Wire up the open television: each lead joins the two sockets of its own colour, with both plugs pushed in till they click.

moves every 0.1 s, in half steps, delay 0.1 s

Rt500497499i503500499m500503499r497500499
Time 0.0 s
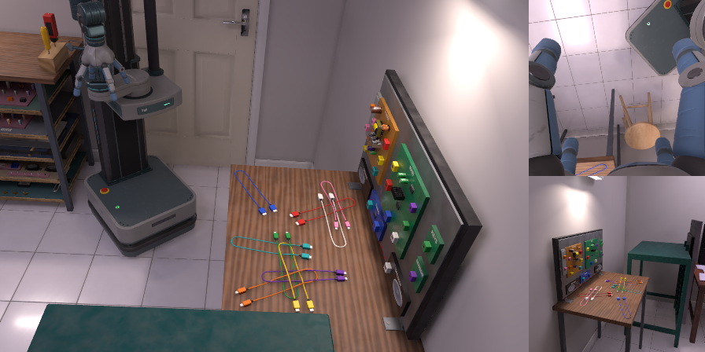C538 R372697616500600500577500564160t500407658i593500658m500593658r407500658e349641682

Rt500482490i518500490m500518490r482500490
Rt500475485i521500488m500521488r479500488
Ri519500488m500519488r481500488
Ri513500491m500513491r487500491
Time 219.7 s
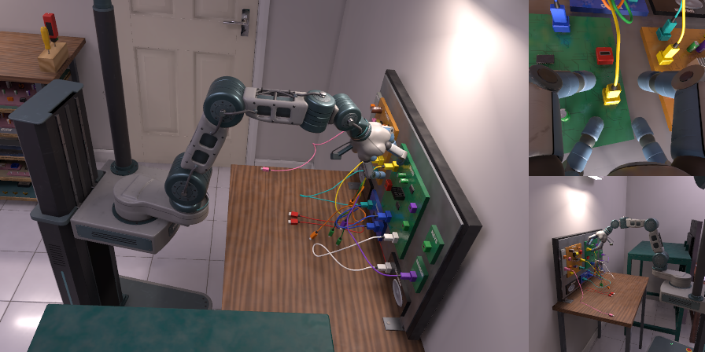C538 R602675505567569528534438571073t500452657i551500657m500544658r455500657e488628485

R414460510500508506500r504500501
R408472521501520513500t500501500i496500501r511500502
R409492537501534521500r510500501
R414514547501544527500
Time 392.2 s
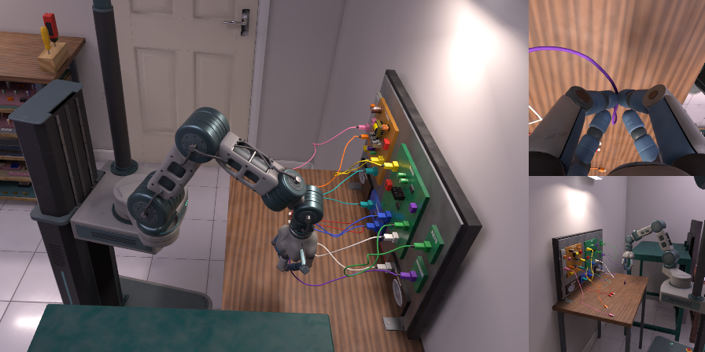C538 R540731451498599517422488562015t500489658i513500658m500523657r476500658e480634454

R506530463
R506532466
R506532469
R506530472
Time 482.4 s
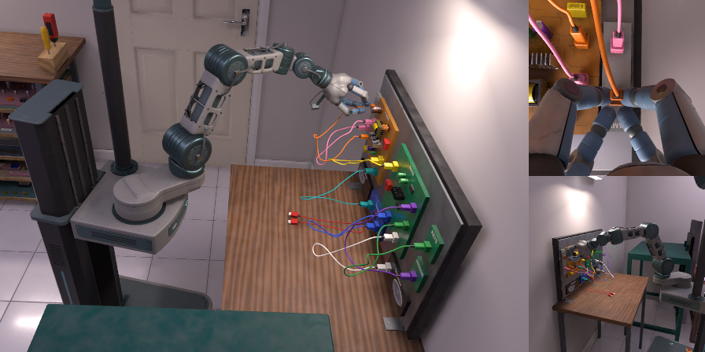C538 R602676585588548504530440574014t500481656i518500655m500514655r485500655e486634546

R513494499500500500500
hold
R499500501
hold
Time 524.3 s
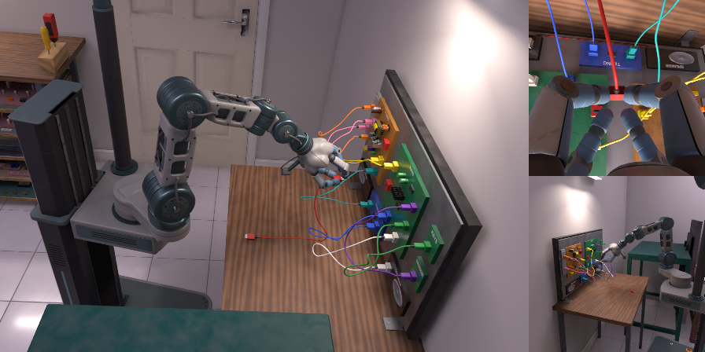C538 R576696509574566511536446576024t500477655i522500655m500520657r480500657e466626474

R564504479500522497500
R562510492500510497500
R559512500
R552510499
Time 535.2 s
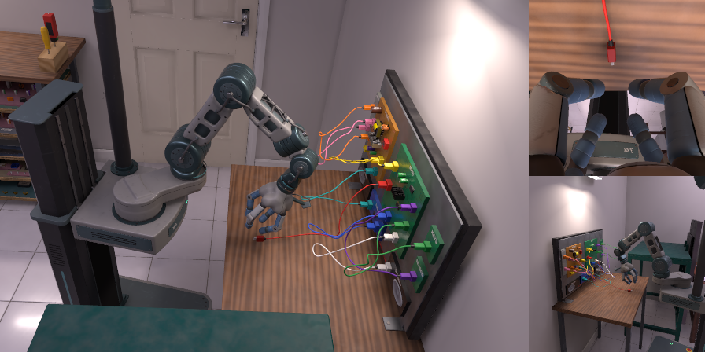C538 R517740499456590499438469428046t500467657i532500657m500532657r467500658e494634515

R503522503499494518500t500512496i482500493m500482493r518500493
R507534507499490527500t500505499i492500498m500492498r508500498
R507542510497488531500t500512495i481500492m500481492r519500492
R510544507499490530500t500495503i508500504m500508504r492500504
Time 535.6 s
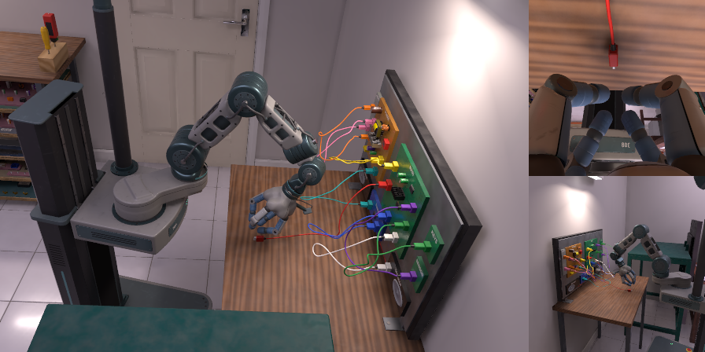C538 R517745500444583496447460425027t500475655i521500654m500521654r479500654e503639515

R513542504499496524500
R516532501499502516500
R516526501499504507500t500497501
R516520501500506503500
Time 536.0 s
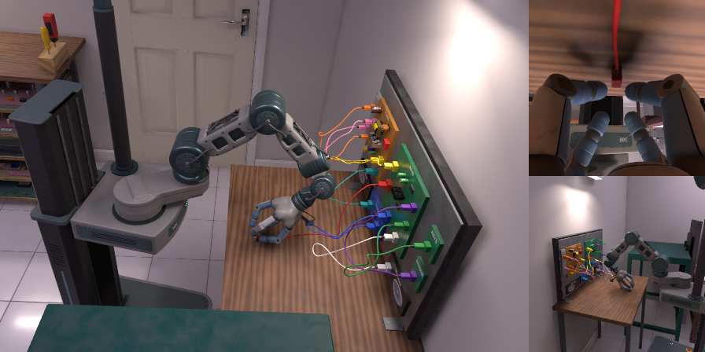C538 R520752501432573494455451425038t500471658i528500657m500528657r472500657e517652515

R514518500500506503500
R508510497
hold
R500500500
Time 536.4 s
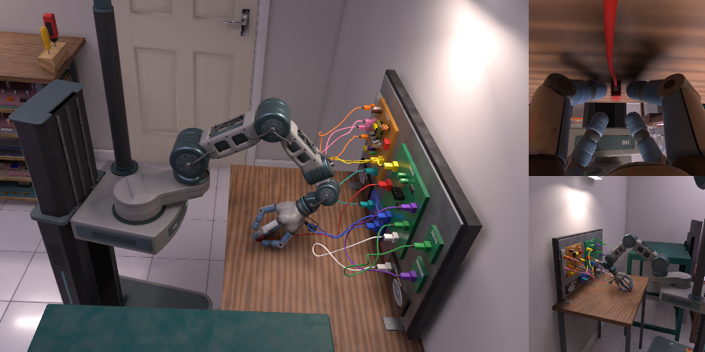C538 R522755501430571496454450426040t500470658i529500657m500529657r471500658e521657514

hold
hold
R499502501t500511500i490500500m500490500r511500500
R496504501t500510496i486500494m500486494r515500494
Rt500504500i496500500m500496500r504500500
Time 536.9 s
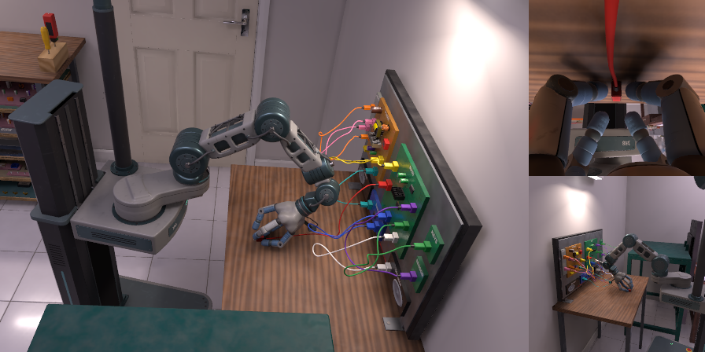C538 R522756501430572496454451426031t500475658i525500658m500525658r475500658e521657514

R497502500t500504500i496500500m500496500r503500500
Rt500512495i484500493m500485493r515500493
Rt500526484i463500475m500464475r536500475
R500500500t500532477i455500461m500457462r544500462
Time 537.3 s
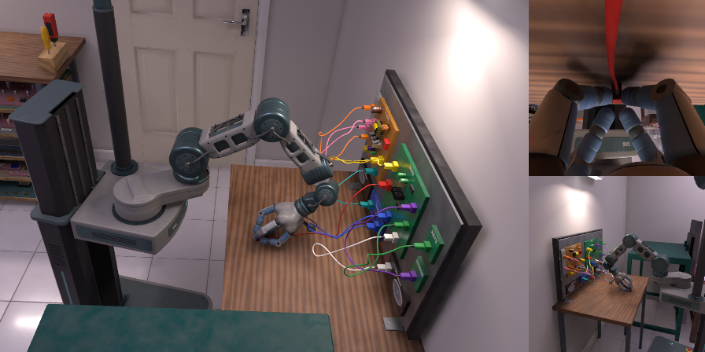C538 R522756501430572496454451426012t500482656i518500656m500513653r487500653e521657514

Rt500527482i460500468m500470475r531500474
Rt500525484i462500470m500472477r528500477
Rt500524484i463500471m500473478
R500502500
Rt500524485r527500478
R500500500m500473479
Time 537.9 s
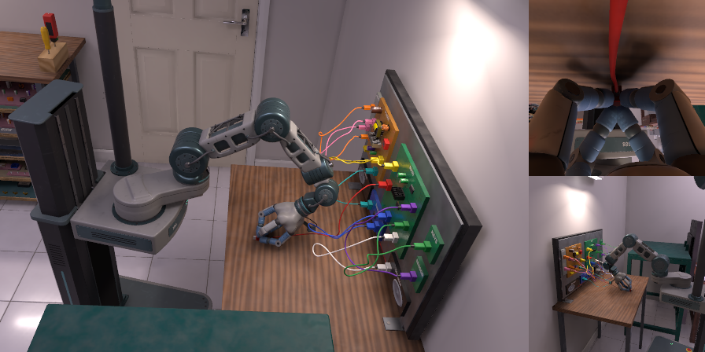C538 R522756501430572496454451426006t500483655i516500655m500509650r492500651e521657514

hold
Rt500523485
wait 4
Rt500522488i464500472m500511507r488500507
hold
hold
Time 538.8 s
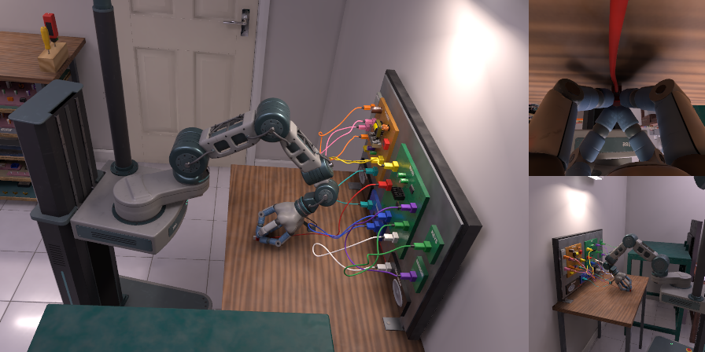C538 R522756501430572496454451426009t500483655i516500655m500511653r489500653e521657514

Rt500522487
Rm500503501
hold
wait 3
R499466504501498499500
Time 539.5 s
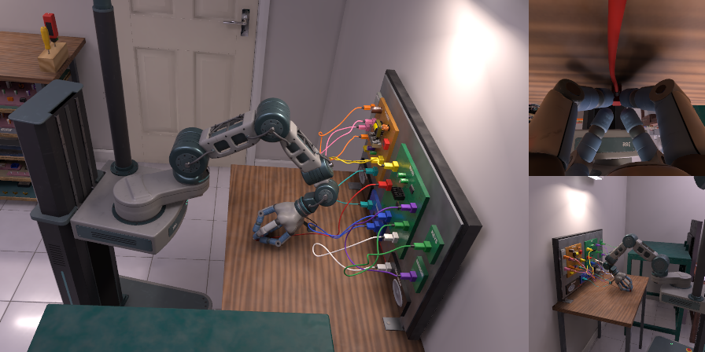C538 R522756501430572496454451426018t500483655i516500655m500520658r480500657e521657514

R499432510503494497500
R510406513506488492500
R523396511509484489500
R537394506513478484500
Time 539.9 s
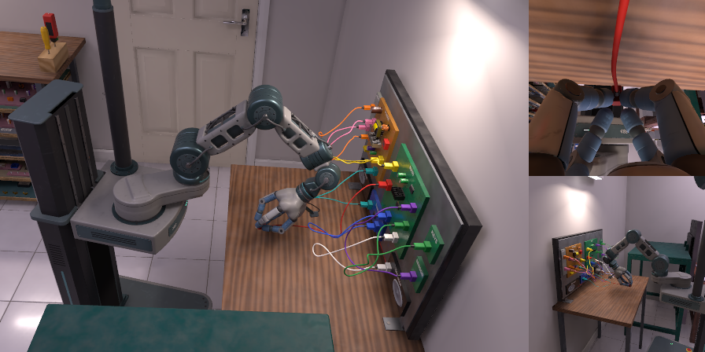C538 R523742503434575494456455422018t500483655i516500655m500520658r480500658e515648516

R547398501517472480500
R558402499518466476500
R564408499520464475500
R565420500520460472500
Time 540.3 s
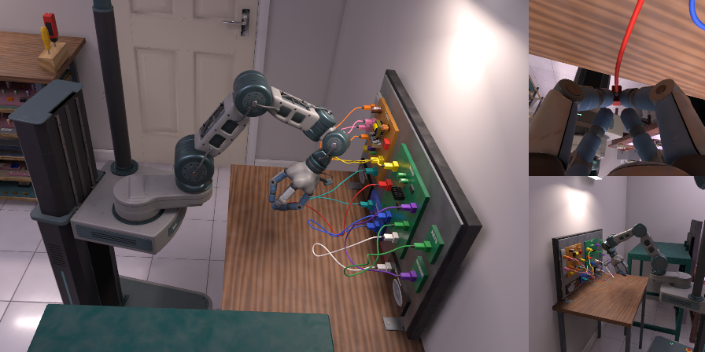C538 R532723504446584491466469411018t500483655i516500655m500520658r480500658e505637513

R564430499520458469500
R564440499520456466500
R564446499520456466500
R562452500518458468500
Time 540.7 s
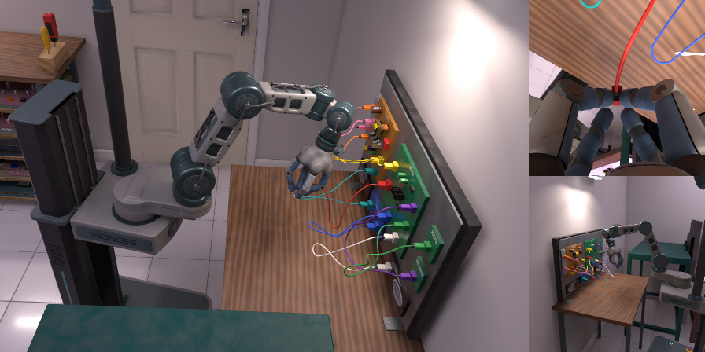C538 R546708503470595491490487401018t500483655i516500655m500520658r480500658e499633502

R559456500518458465500
R555458502517458463500
R548462506517460463500
R541466510517460460500
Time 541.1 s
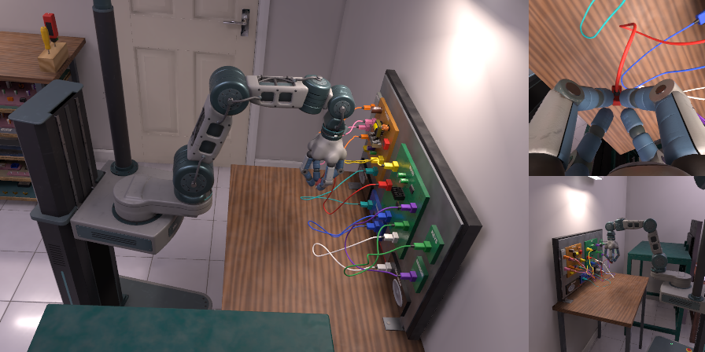C538 R559699504496600497520498402018t500483655i516500655m500520658r480500658e491629499

R535468510516460459500
R528470514514462458500
R524474518514462458500
R520478520513462456500
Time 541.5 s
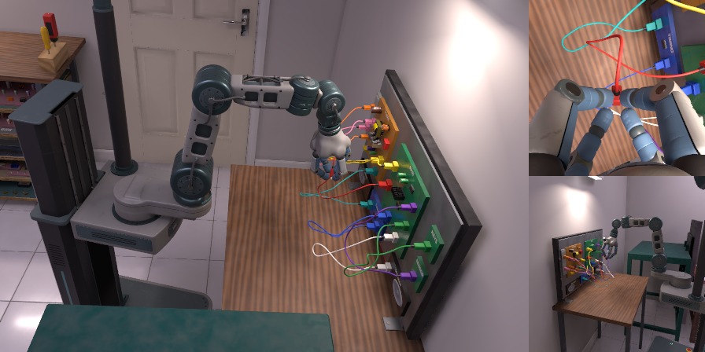C538 R569691507527596512550497413018t500483655i516500655m500520658r480500658e481627494

R516480518514464455500
R514482520513466453500
R514482523513466453500
R516482524511468452500
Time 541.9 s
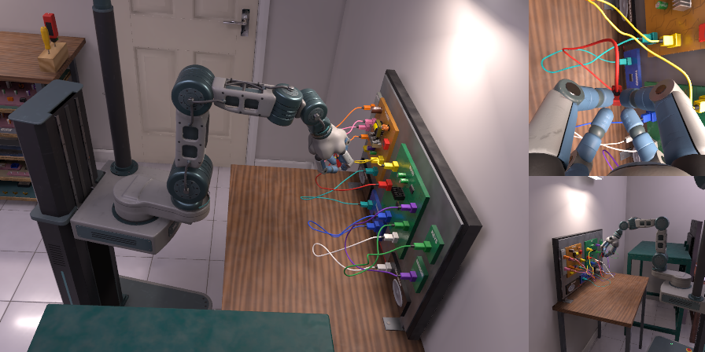C538 R573687512550581530568484428018t500483655i516500655m500520658r480500658e471625489

R516484524511470452500
R517486525511472452500
R518486527511474449500
R518488530511476446500
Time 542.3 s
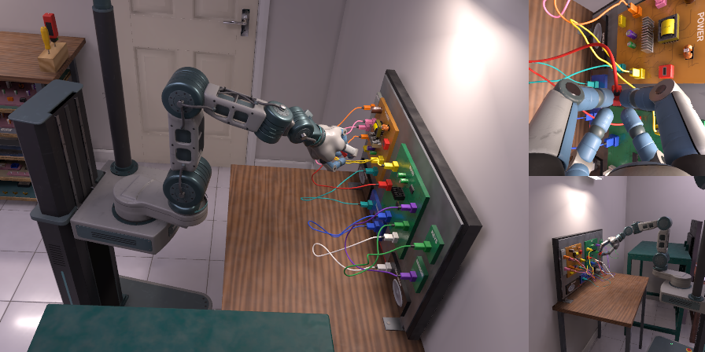C538 R577682518566558548573464442018t500483655i516500655m500520658r480500658e467625485

R520490531513480445500
R524492533513482445500
R532496533513486445500
R548504531511488449500
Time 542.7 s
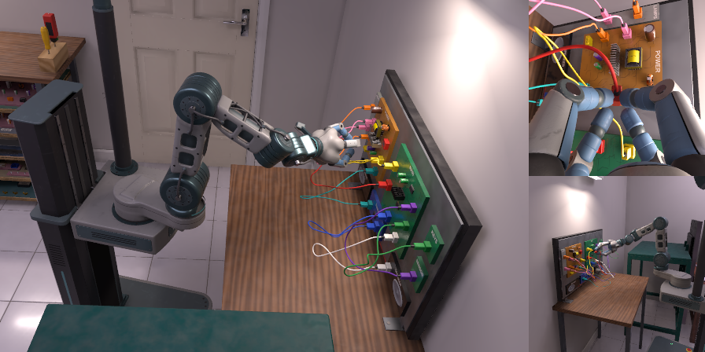C538 R581679525574529560564444448018t500483655i516500655m500520658r480500658e474626481

R561514530511490455500
R562524523510494470500
R552526513506498486500
R528516509503498494500
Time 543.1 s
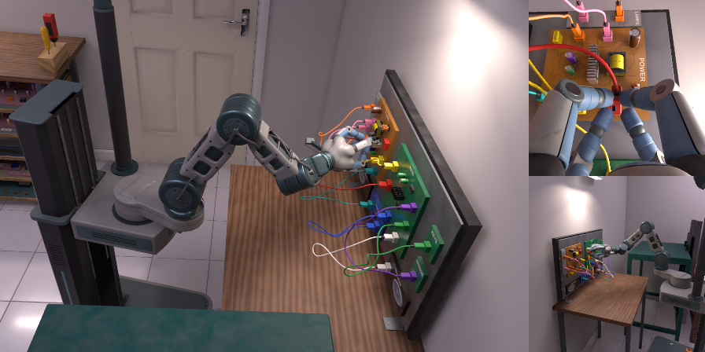C538 R592681531575501566548430447018t500483655i516500655m500520658r480500658e498635476

hold
R501502499500500500500
hold
hold
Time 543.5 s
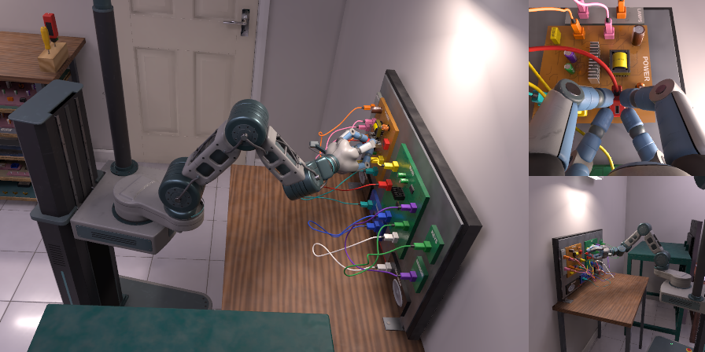C538 R596682532574499567547429447018t500483655i516500655m500520658r480500658e503638476

hold
hold
hold
hold
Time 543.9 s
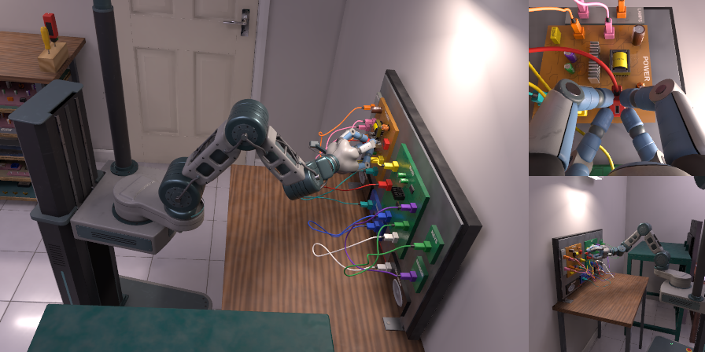C538 R596683532574499567547429447018t500483655i516500655m500520658r480500658e503638476

hold
hold
R503500500
R517498494
R531496489497500500500
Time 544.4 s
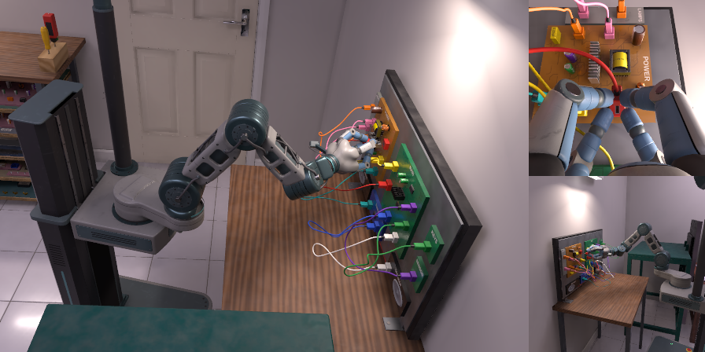C538 R596683532574499567547429447018t500483655i516500655m500520658r480500658e503638476

R533498490
R527500493
R517500497
R511500500
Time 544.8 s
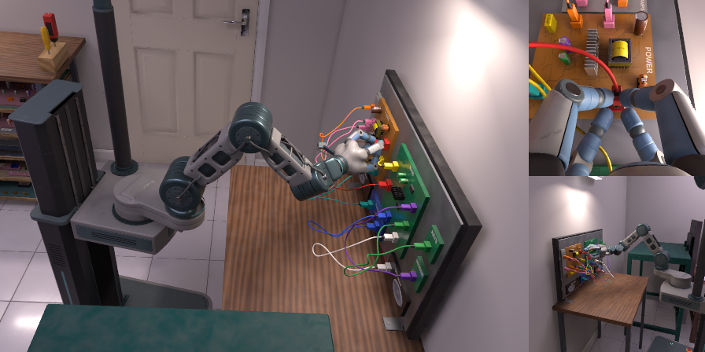C538 R602682530574500567547428448018t500483655i516500655m500520658r480500658e506640476

R507498501
R507500501
R507500499
R507500499
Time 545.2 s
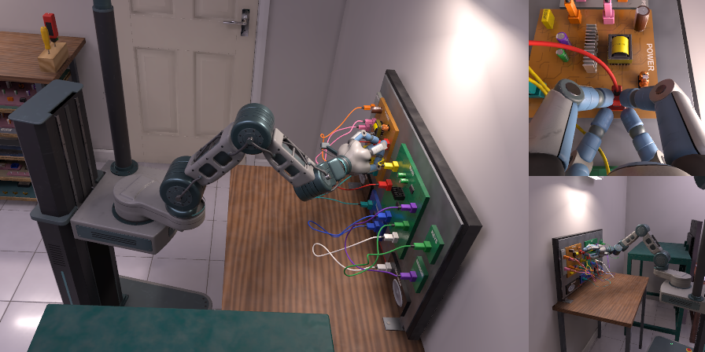C538 R604682530574500567547429448018t500483655i516500655m500520658r480500658e507641476

R511500497
R514500497
R517500497
R517500497
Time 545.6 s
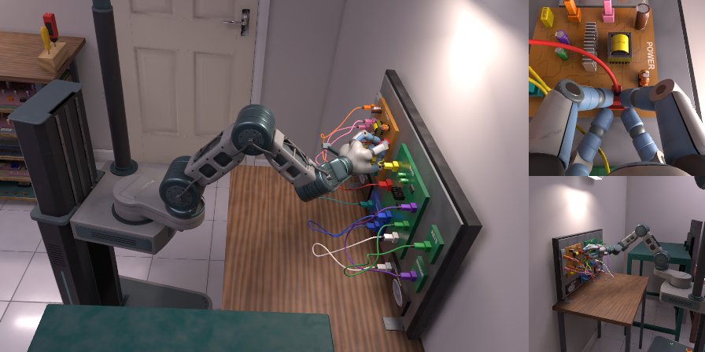C538 R605682530574500568547429448018t500483655i516500655m500520658r480500658e508641476

R520500497
R521500499
R518500499
R523500500
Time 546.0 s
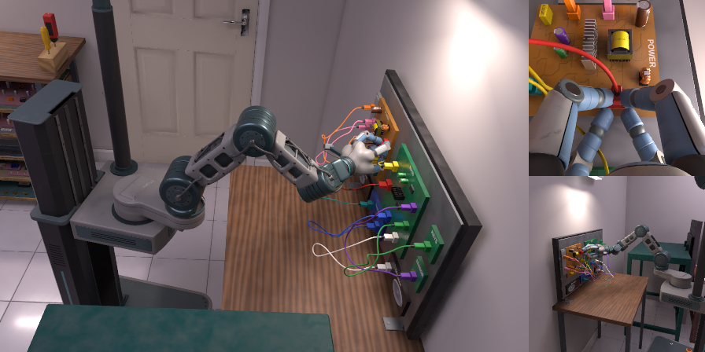C538 R606682529573500568548429449018t500483655i516500655m500520658r480500658e509642476

hold
hold
R508500500t500502499i486500492m500507500r492500500
R497500500t500474502i527500503m500519500r477500499
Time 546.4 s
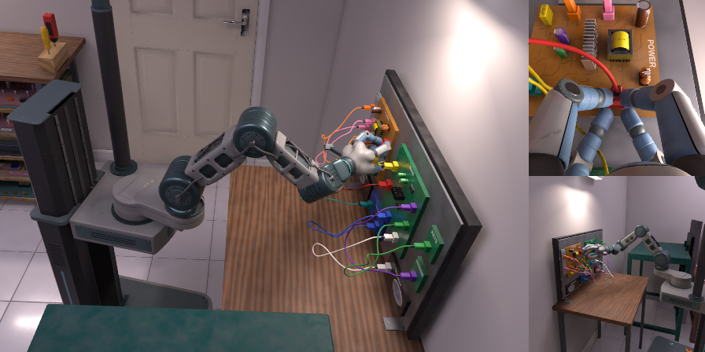C538 R606682530573500569548429449018t500483655i516500655m500520658r480500658e509643476

R496500501t500468502i533500503m500519500r473500499
R489498503t500468501i536500502r476500498
R469492497t500492500i513500501r484500498
R445486493t500505500i498500500
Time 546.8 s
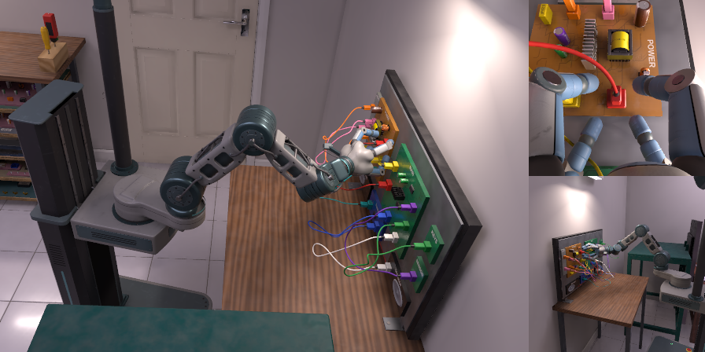C538 R605682530574500567547428448065t500454657i544500658m500538658r456500657e508641476

R425472498494500500500t500509500i492500500r503500501
R418460511490500499500i494500500m500501500r509500502
R419454527486500500500r510500502
R424454539483500500500
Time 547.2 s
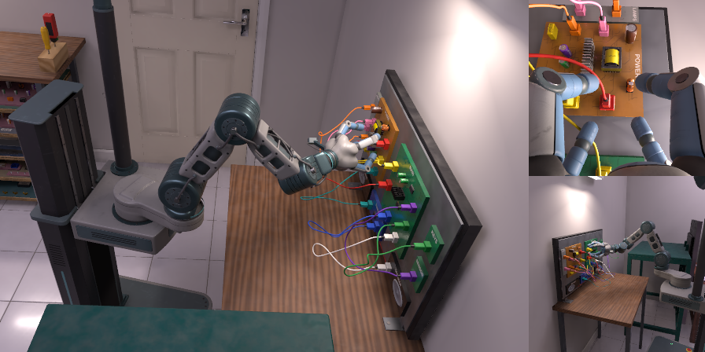C538 R591677529575502567546427450063t500459657i542500658m500540658r453500657e495633476

R428456555479500501500
R436460566475500500500
R443462573473500499500
R446464576475500500500
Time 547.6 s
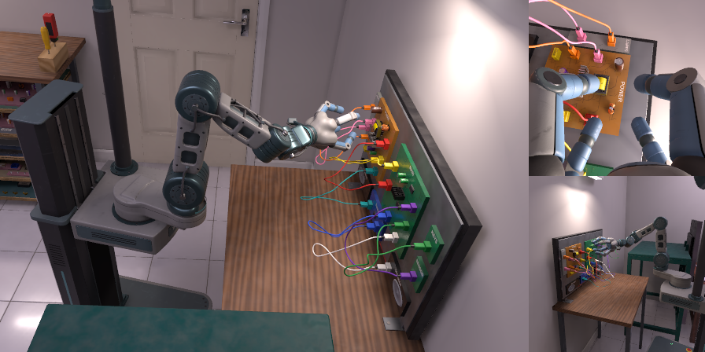C538 R576668540575511565546420462063t500459657i541500658m500541658r459500658e471625484

R446462576475502500500
R445462575475502500500
R445462575473502499500
R448464575475500500500
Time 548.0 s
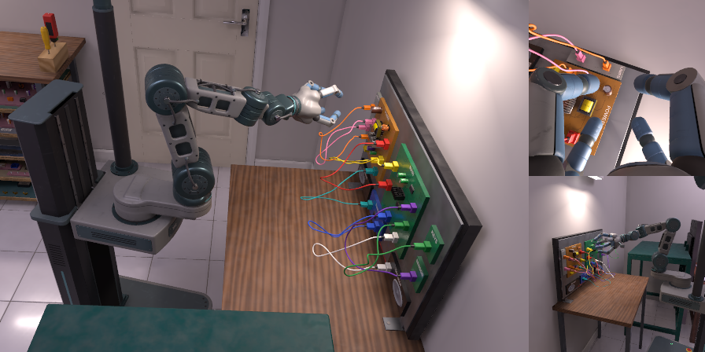C538 R564661556575523562545414477063t500459657i541500658m500541658r459500658e452628491

R455470565477500500500
R465476549483502500500
R480486528490502499500
hold
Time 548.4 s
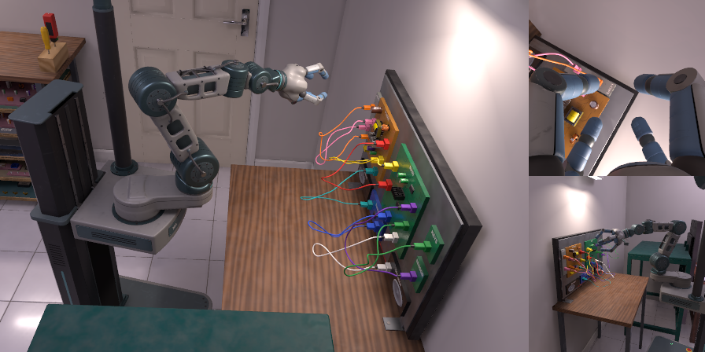C538 R555654569576532557545411491063t500459657i541500658m500541658r459500658e445631493

hold
hold
hold
hold
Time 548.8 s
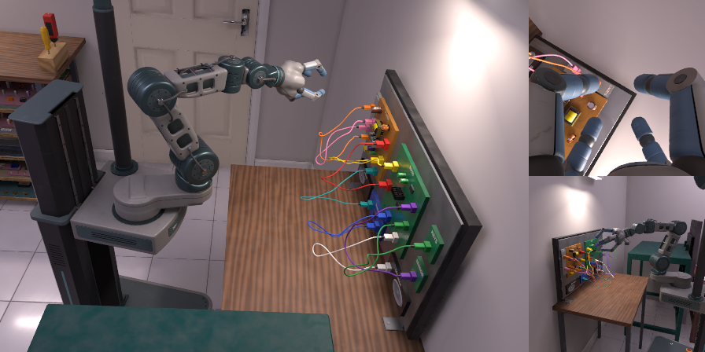C538 R554654571576533556544411492063t500459657i541500658m500541658r459500658e445631494

hold
hold
hold
hold
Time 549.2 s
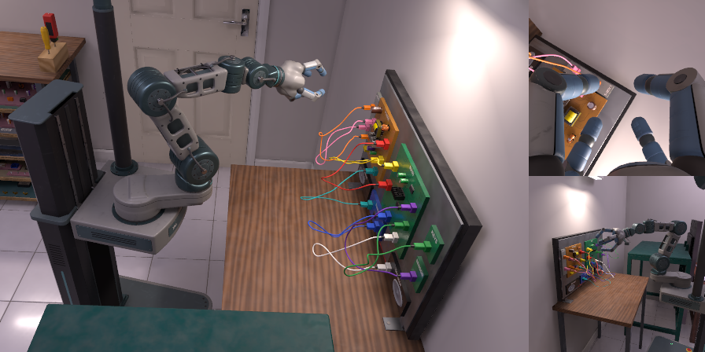C538 R554654571576532556544411492063t500459657i541500658m500541658r459500658e445631494

hold
hold
hold
hold
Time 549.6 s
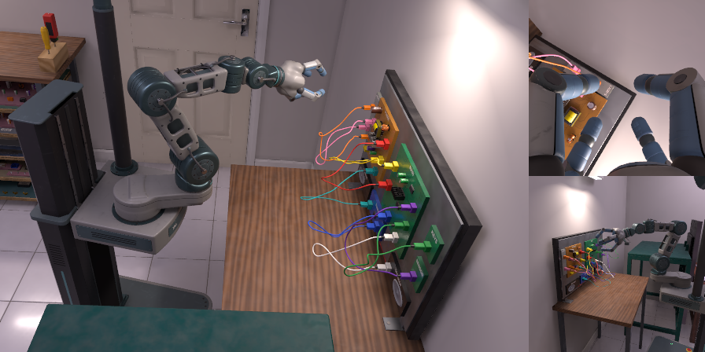C538 R554654571576532556544411492063t500459657i541500658m500541658r459500658e445631494

done
